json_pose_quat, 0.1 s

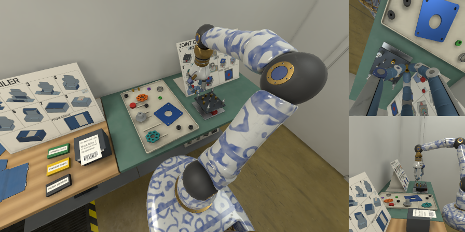R 418 -213 142, 1 0 -100, 100 2 1, 8, tips 0 -12 147, 11 6 147, -10 6 146. Base. Camera 6 118 613, 54 -27 -80, -45 -89 0
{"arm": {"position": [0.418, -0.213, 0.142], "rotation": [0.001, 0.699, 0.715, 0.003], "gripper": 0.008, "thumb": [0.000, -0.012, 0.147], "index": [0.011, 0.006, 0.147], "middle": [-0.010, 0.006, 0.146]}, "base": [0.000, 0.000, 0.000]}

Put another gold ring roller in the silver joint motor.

{"arm": {"position": [0.381, -0.244, 0.143], "rotation": [-0.003, 0.720, 0.694, 0.002], "gripper": 0.000, "thumb": [0.000, -0.007, 0.145], "index": [0.005, 0.002, 0.144], "middle": [-0.004, 0.003, 0.144]}}
